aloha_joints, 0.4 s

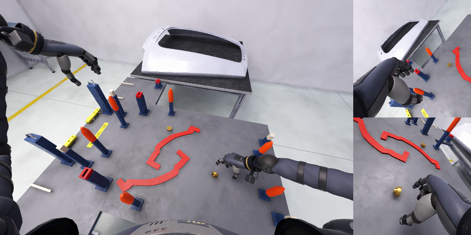R joints 32 72 -80 111 67 -20 1, 346 -252 59, -17 13 -98, 75 66 -4, 57, tips 15 -3 125, 15 96 126, 6 43 74, -10 40 66, -22 39 59. L joints 57 52 -14 102 77 -98 -4, 537 320 488, 7 -5 -100, -82 57 -9, 62, tips 15 -9 125, 21 -86 126, 4 -85 125, -12 -86 122, -28 -88 109. Torso joints 759. Base. Head 0 50. Camera 128 0 746, 64 0 -77, 0 -100 0
[0.991, 0.903, -0.246, 1.773, 1.352, -1.706, -0.077, 0.65, 0.015, -0.009, 0.125, 0.021, -0.086, 0.126, 0.004, -0.085, 0.125, -0.012, -0.086, 0.122, -0.028, -0.088, 0.109, 0.550, 1.259, -1.403, 1.934, 1.165, -0.343, 0.011, 0.60, 0.015, -0.003, 0.125, 0.015, 0.096, 0.126, 0.006, 0.043, 0.074, -0.010, 0.040, 0.066, -0.022, 0.039, 0.059, 0.759, 0.000, 0.000, 0.000, 0.001, 0.874]

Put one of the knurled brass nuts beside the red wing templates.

[0.991, 0.903, -0.247, 1.772, 1.351, -1.706, -0.077, 0.65, 0.015, -0.008, 0.125, 0.021, -0.086, 0.126, 0.004, -0.086, 0.125, -0.012, -0.086, 0.122, -0.028, -0.088, 0.109, 0.544, 1.138, -1.306, 1.683, 1.976, -0.591, -0.709, 0.49, 0.015, 0.007, 0.124, 0.015, 0.088, 0.125, 0.006, 0.044, 0.075, -0.010, 0.040, 0.066, -0.022, 0.040, 0.059, 0.760, 0.000, 0.000, 0.000, 0.001, 0.874]
